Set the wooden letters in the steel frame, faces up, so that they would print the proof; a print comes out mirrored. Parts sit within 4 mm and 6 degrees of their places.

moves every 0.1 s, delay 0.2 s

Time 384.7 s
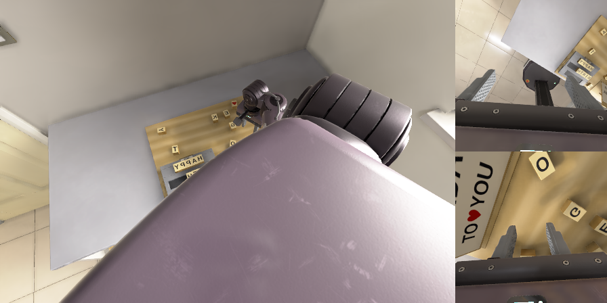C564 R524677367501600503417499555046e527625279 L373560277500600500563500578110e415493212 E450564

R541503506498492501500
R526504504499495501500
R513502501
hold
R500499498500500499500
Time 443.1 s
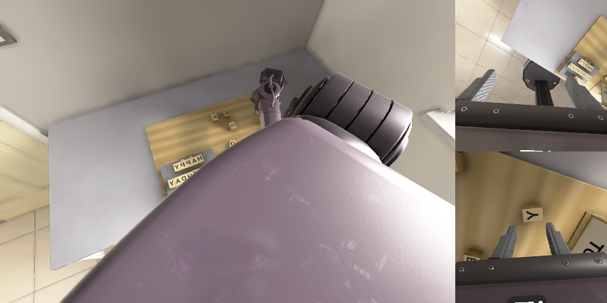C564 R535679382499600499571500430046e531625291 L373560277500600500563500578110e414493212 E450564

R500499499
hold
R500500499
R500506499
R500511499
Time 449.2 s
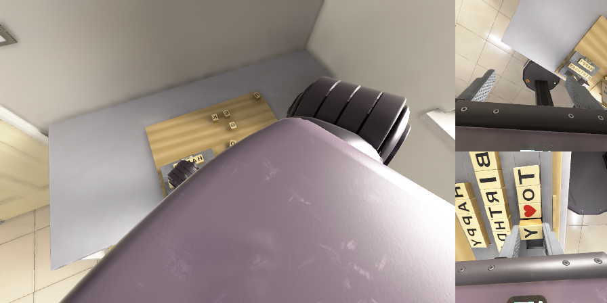C564 R467681301495599511539512409033e555621291 L373560277500600500563500578110e415493213 E450564

R502504499
R502503499497500499500
R501504500494500497500
R500504501493500497500
R500504501493500497500
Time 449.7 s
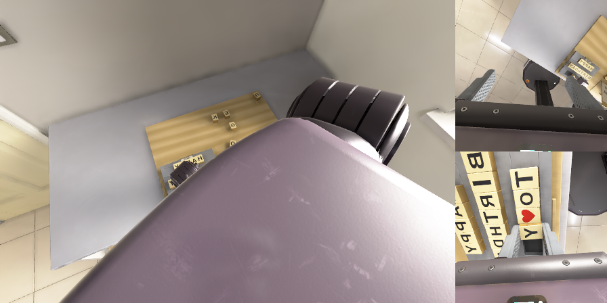C564 R467684301496600508540509409033e555621286 L373560277500600500563500578110e414493213 E450564

hold
R501500500499500500500
hold
hold
R501500499500500500515
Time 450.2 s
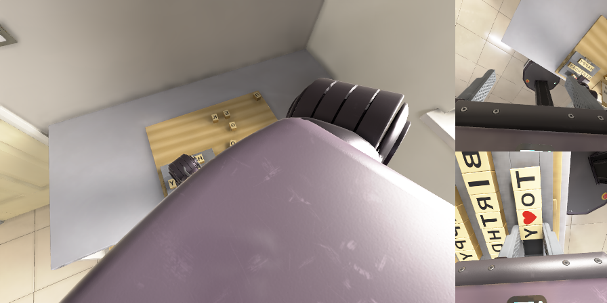C564 R467686302500600500540500408033e551623279 L373560277500600500563500578110e415493213 E450564

hold
hold
hold
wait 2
R501498500
R501487500
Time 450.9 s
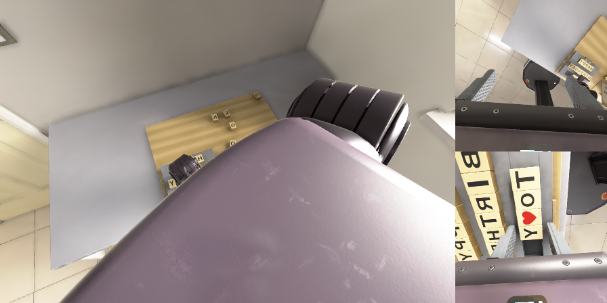C564 R467686302500600500540500408048e551623278 L373560277500600500563500578110e415493213 E450564

R502477501
R508480510500503498500
R516488521499506495500
R525494534498510493500
R532497543498513490500
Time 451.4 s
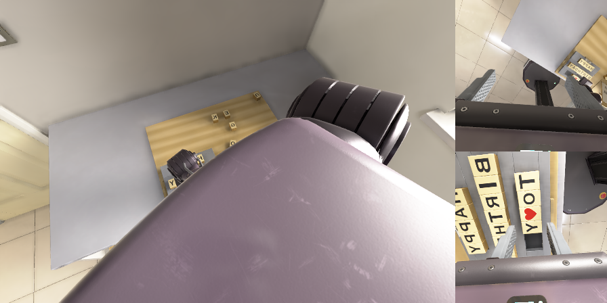C564 R469679304501600500538499408048e553622284 L373560277500600500563500578110e415493213 E450564

R536498547497514489500
R537499550496514489500
R537499551495515488500e487502517
R536499550494515488500
R533500545494513490500
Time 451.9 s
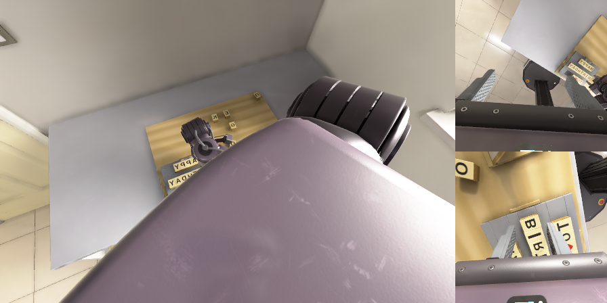C564 R486677327518598492515489402048e552622290 L373560277500600500563500578110e415493213 E450564

R529501538495511492500e484502514
R522503526497508495500e487502505
R515504513499504497500e493501503
R508502505e498499503
hold
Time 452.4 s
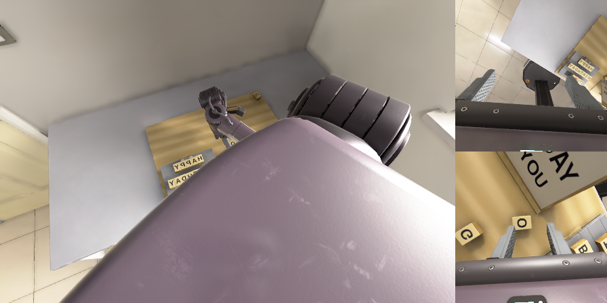C564 R502678350531592476489478403048e544623297 L373560277500600500563500578110e415493212 E450564

hold
hold
hold
hold
hold
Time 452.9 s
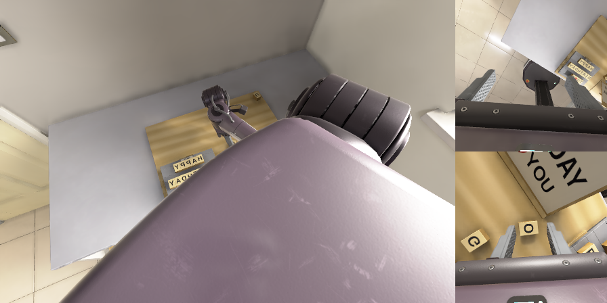C564 R504679352532592476488479403048e544623298 L373560277500600500563500578110e415493212 E450564

R501499498
hold
hold
hold
R500506499500499500500
R499512499500498500500
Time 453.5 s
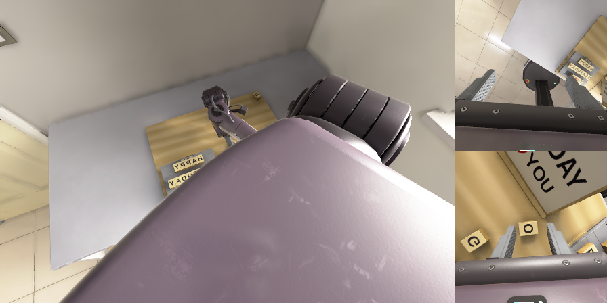C564 R504679351532592476488479403048e544623297 L373560277500600500563500578110e415493212 E450564

R499514499
R500513499
R501509499
R501505499
hold
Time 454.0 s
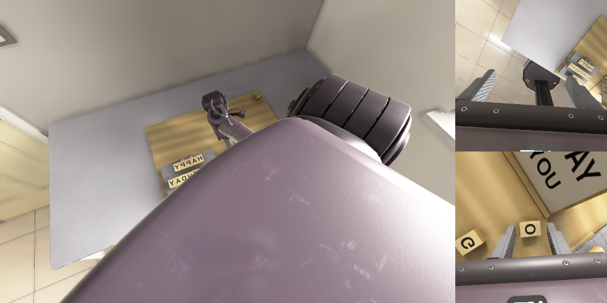C564 R503685351532592476489479403048e542623296 L373560277500600500563500578110e415493212 E450564

R500500500
hold
hold
R500499498500500500472
hold
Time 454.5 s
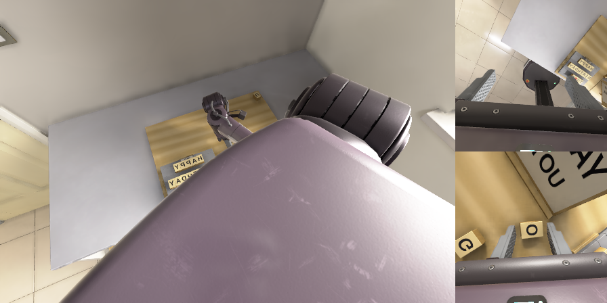C564 R503686352532592477489479403048e542623296 L373560277500600500563500578110e415493212 E450564

R501499499
hold
hold
hold
R500498499
R500487499
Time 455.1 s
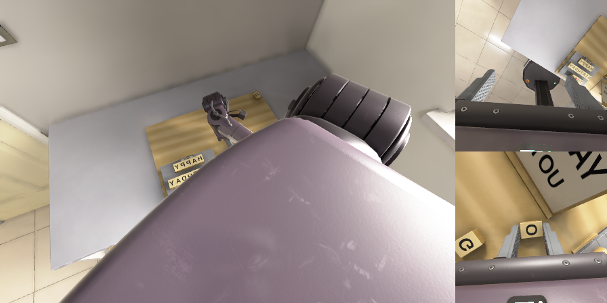C564 R503686352532592477489479403034e542623297 L373560277500600500563500578110e414493212 E450564

R500476498
R497476494501499500500e506499500
R493483488502497500500e499502489
R485491478503495500500e499503485
R477496469504492500500
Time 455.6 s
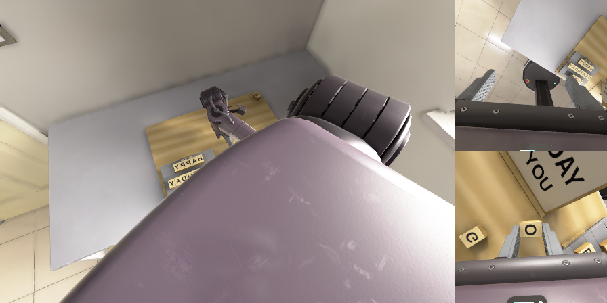C564 R502677350532592478491480402033e545623296 L373560277500600499563500578110e415493212 E450564

R470499461505490500500
R466499457506489500500
R465500455506488500500
R465500455505488501500
R464499455505489502500
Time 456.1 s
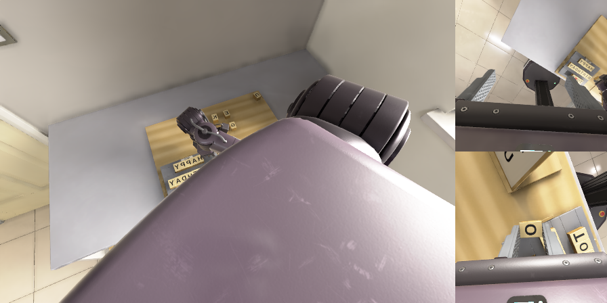C564 R487676331535593493508489401033e548623293 L373560277500600500563500578110e415493213 E450564

R464499456506489502500
R466500457506489502500
R468500460505489502500
R474501468503492502500
R482503478502495501500
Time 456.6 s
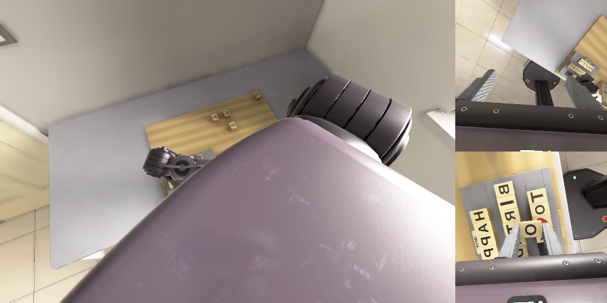C564 R468676306533594511530501405033e542623299 L373560277500600500563500578110e415493213 E450564

R491503489501497501500
hold
hold
hold
hold
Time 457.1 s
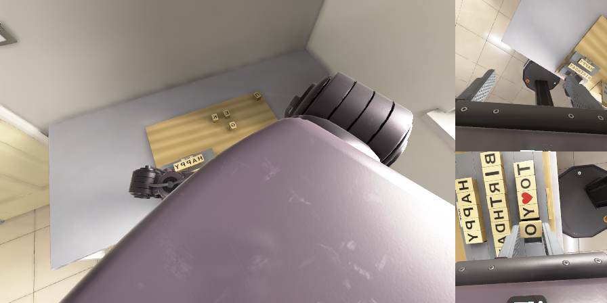C564 R462677299530594516537504407033e535623300 L373560277500600500563500578110e415493213 E450564

hold
R500499500507498502500
R500500500512496504500
R501505501508497504500
R501510500502499502500
R502511499
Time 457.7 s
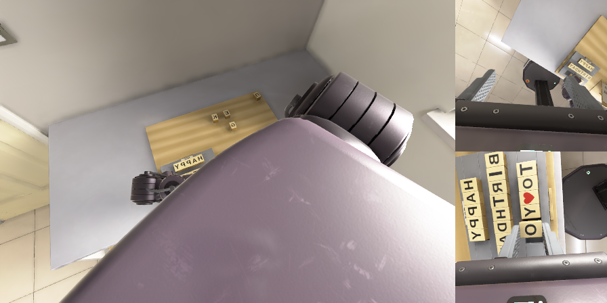C564 R462677299527593526540514409033e535622305 L373560277500600500563500578110e415493213 E450564

R502510499
R503507499
R502505499
R502504500497500499500
R502505500494500497500
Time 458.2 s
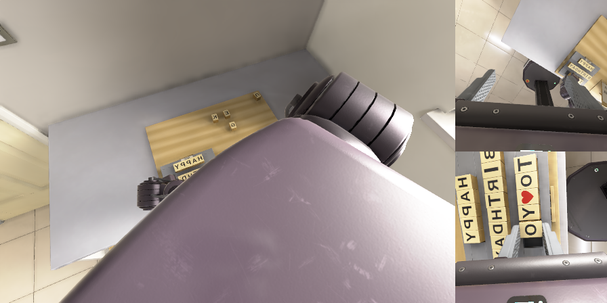C564 R462682299525593528540516410033e535622305 L373560277500600500563500578110e415493213 E450564

R502506500493500496500
R501504500493500497500
R501502500
hold
hold
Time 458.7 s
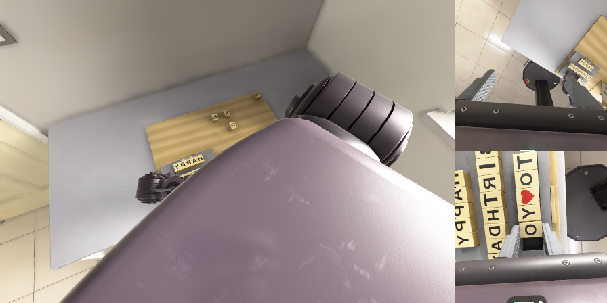C564 R462685299529594519541505409033e535623299 L373560277500600500563500578110e415493213 E450564

hold
R501500499499500500513
hold
hold
hold
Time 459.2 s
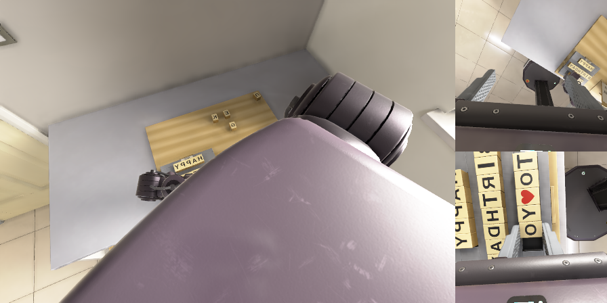C564 R462685299529594517541504409033e535624299 L373560277500600500563500578110e415493213 E450564

hold
R501499500
R501492500
R501481500
R504479506
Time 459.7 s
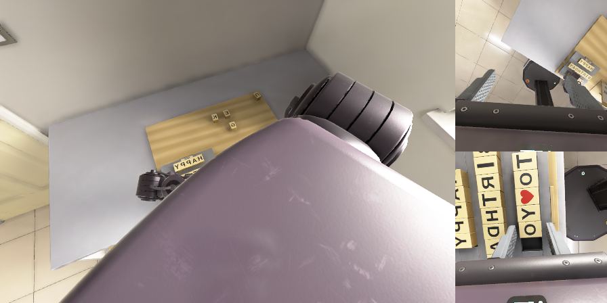C564 R462685299529594517541504409046e535624299 L373560277500600500563500578110e415493213 E450564

R511485517500499501500
R520493531499498502500
R527498542498498503500
R532500550498498504500
R534500553498497504500
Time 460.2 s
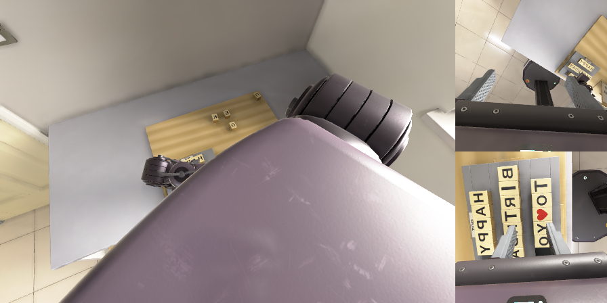C564 R468677309527595516542504409046e542622301 L373560277500600500563500578110e415493213 E450564

R534500554498497504500
R533500554498497503500
R534500555498497503500
R534500555498497504500
R534500554498498504500
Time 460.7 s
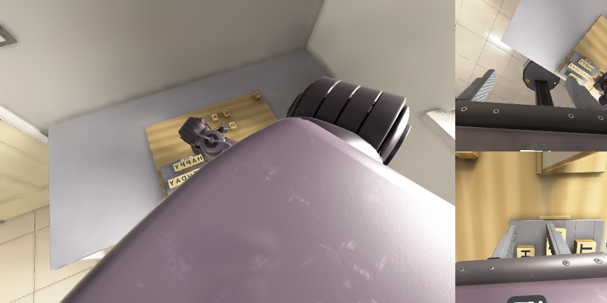C564 R486677339519597513547502412046e555621292 L373560277500600500563500578110e414493213 E450564

R533500553498498503500
R533500554497497503500
R533500554497497504500
R532500553498497504500
R532500553498497504500
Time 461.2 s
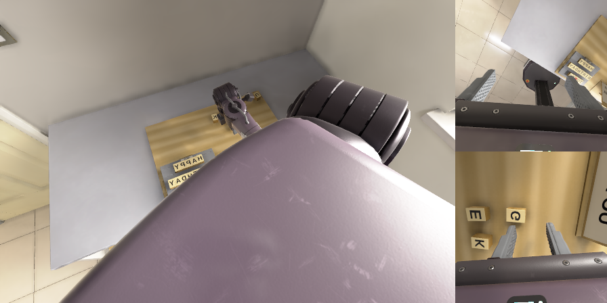C564 R505677370512599508551501414046e544624286 L373560277500600500563500578110e415493213 E450564

R532499554497497504500
R532499554497497504500
R531499553498498503500
R530499550498498503500
R526499543498498503500
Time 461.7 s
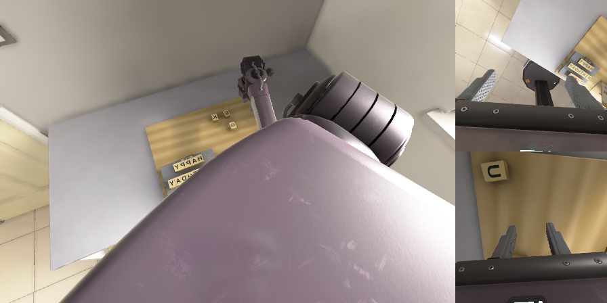C564 R523678400504600503555500417046e531622305 L373560277500600500563500578110e415493212 E450564

R519501532499498502500
R511502519500499501500
R504500506
hold
hold
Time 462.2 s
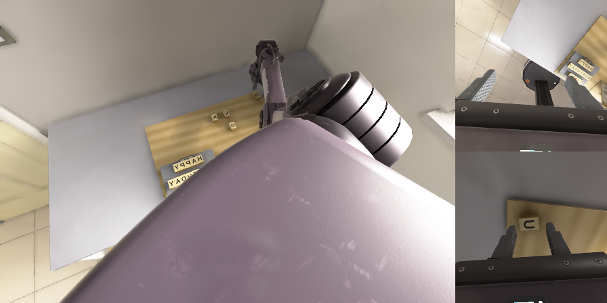C564 R534679418500600499557499418046e532610328 L373560277500600500563500578110e414493211 E450564

R500499498
R500503499
R499509500
R499512500
R499513500
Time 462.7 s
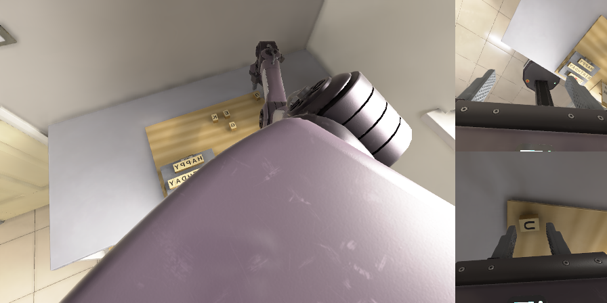C564 R534681418500600500557500418046e533609329 L373560277500600500563500578110e414493212 E450564

R499510499
R500506498
R500502498
R500500498
hold
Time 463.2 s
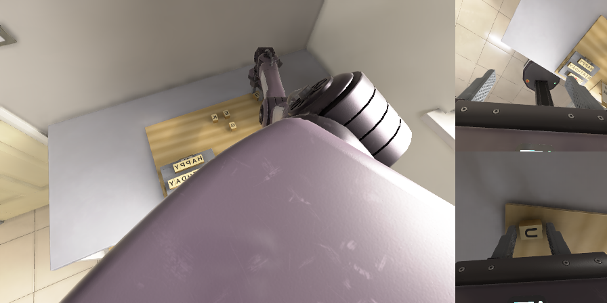C564 R533687419500600500557499418046e532608331 L373560277500600500563500578110e414493212 E450564

hold
hold
hold
R500498498
R500497498
hold
hold
hold
R500499498500500500474
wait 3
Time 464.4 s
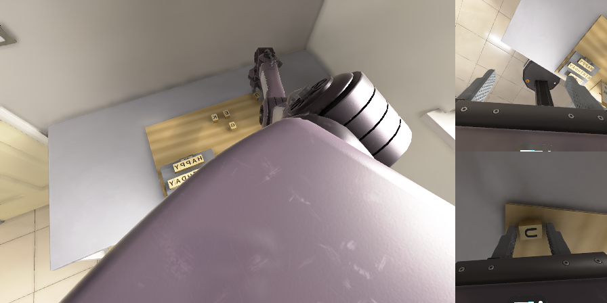C564 R533687419500600500557500418046e532608331 L373560277500600500563500578110e414493212 E450564

hold
hold
R500491498
R500477498
R497473492500499500500
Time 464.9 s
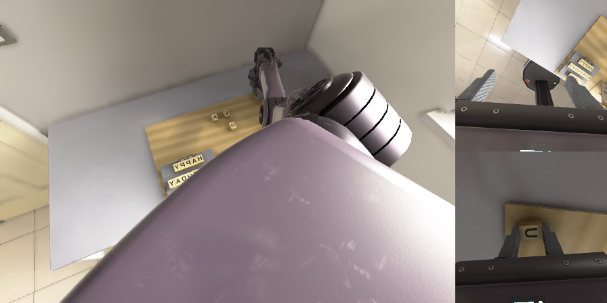C564 R533687419500600500557500418033e532608331 L373560277500600500563500578110e414493212 E450564

R490478481500497500500
R481487468499494500500
R473494456498491499500
R468498448498487499500
R466499444499483499500
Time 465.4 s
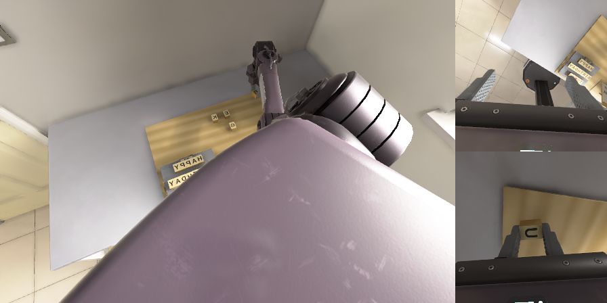C564 R529676412500600500561500421033e531615321 L373560277500600499563500578110e414493212 E450564

R466500443499480499500
R465500442498477499500
R465500443498474499500e499506460
R465500444499471498500e501504462
R466500444499468498500e506502465
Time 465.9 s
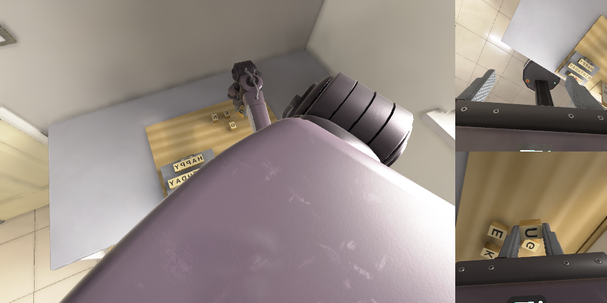C564 R511676382503600499584497446033e530624295 L373560277500600500563500578110e415493212 E450564

R465501444499465499500
R465501444499462499500
R465500444499459499500
R465500445500455499500
R465501446500453498500
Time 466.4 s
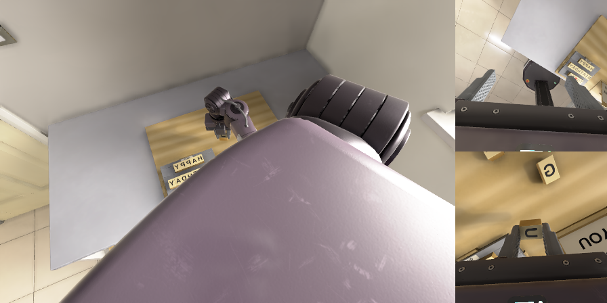C564 R492676352507600501600493505033e535625276 L373560277500600500563500578110e415493213 E450564

R466501447500452498500
R467501450500451499500
R469501452500451500500
R470501454501451500500
R472501456501452500500e492502515
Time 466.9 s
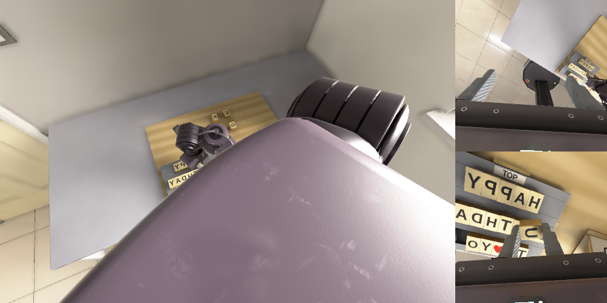C564 R473675323506599508559490580033e545624274 L373560277500600500563500578110e415493213 E450564

R474502460501454500500
R478503466500460500500
R484504475500470500500
R491503484500481500500
R497501494500492500500
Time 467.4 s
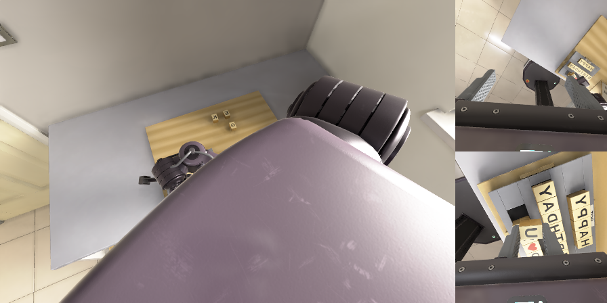C564 R458676300497599512477488596033e542625283 L373560277500600500563500578110e415493213 E450564

hold
hold
hold
R501500499
R501501499
R501506500
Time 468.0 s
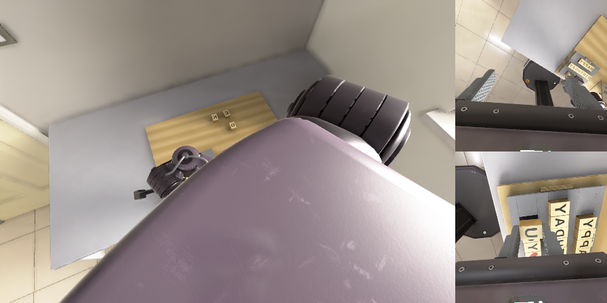C564 R456677296495599511461488591033e541625285 L373560277500600500563500578110e415493213 E450564

R502511501
R503512501
R504510500
R503507499
R502505499
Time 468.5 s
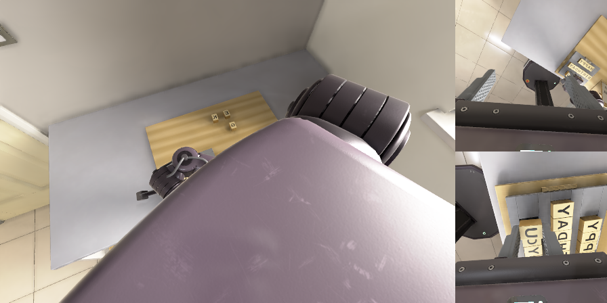C564 R456681297495599511461488591033e542624290 L373560277500600500563500578110e415493213 E450564

R500503499497500499500
R500504500494500497500
R500504500493500497500
R501504500493500497500
hold
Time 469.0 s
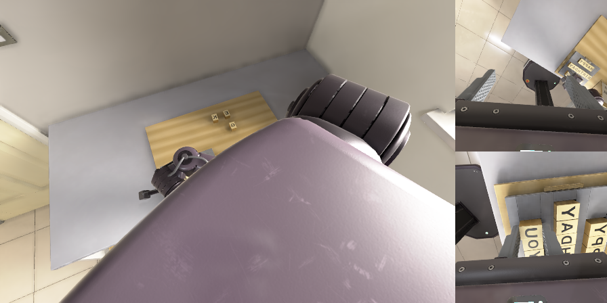C564 R456684297497600507461493592033e540625288 L373560277500600500563500578110e415493213 E450564

hold
R501500500500500500500
hold
hold
hold
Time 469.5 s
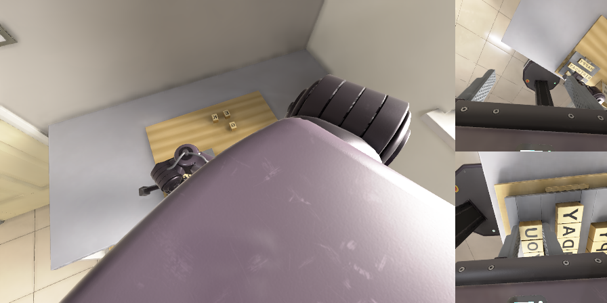C564 R457686297500600500460500592033e537625282 L373560277500600500563500578110e415493213 E450564

hold
R501500500
R502500501
hold
hold
hold
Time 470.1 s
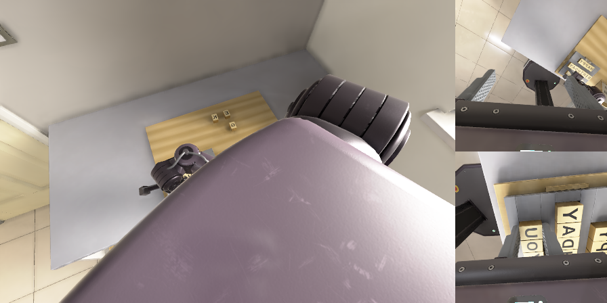C564 R457686297500600500461500592033e537625282 L373560277500600500563500578110e415493213 E450564

R501500500500500500513
hold
hold
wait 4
Re504500499
Re509500498
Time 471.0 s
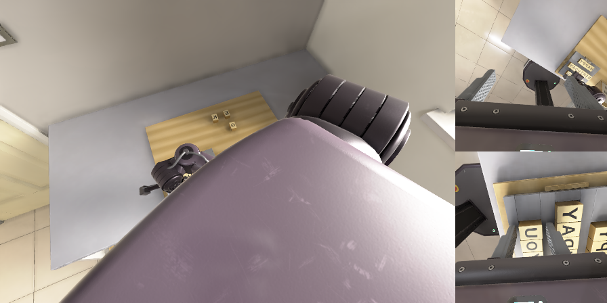C564 R457686297500600500461500592046e537625282 L373560277500600500563500578110e415493213 E450564

R501500499e509499498
Re508499499
hold
Re506499500
hold
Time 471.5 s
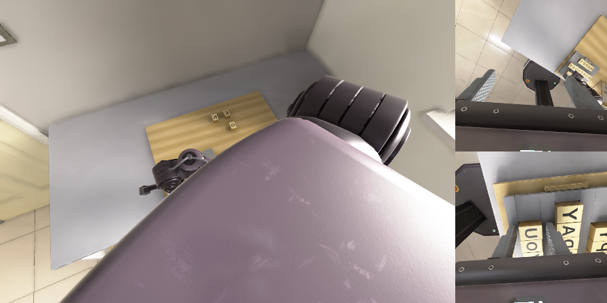C564 R457686297500600500461500592046e541625280 L373560277500600500563500578110e415493213 E450564

Re506500500
hold
hold
Re502499502
R501492500
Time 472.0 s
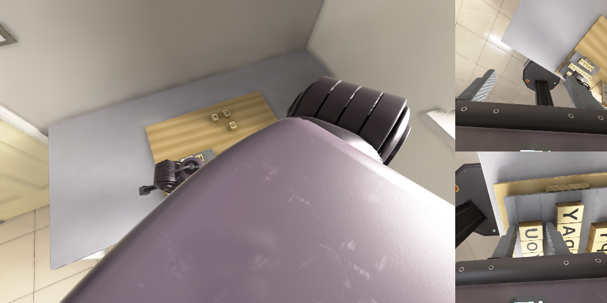C564 R457686297500600500461500592046e545624280 L373560277500600500563500578110e415493213 E450564

R501479499
R503475495500496500500
R508480488500490500500
R514482478500482500500e515497501
R520478469500473500500e520495502
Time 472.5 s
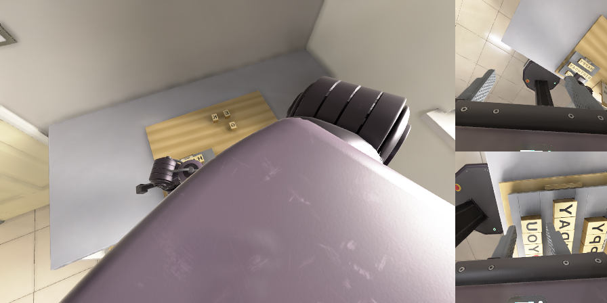C564 R457679296500600500458500591046e546624279 L373560277500600500563500578110e415493213 E450564

R524475464500468500500e521494499
R524474462500468500500e519494499
R520477467500472500500e514494499
R515483476500479500500e509496498
R509490485500487500500
